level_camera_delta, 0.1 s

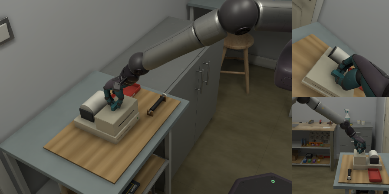R -150 760 924, 0 100 0, -85 0 52, 8, tips 15 35 124, 23 58 126, 6 59 125, -10 40 62, -21 40 56. Camera 1732, -3 62 78, 100 5 0

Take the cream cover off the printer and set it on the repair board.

R500476500500500500492t503529487i497484493m499486493r500500497l500500499
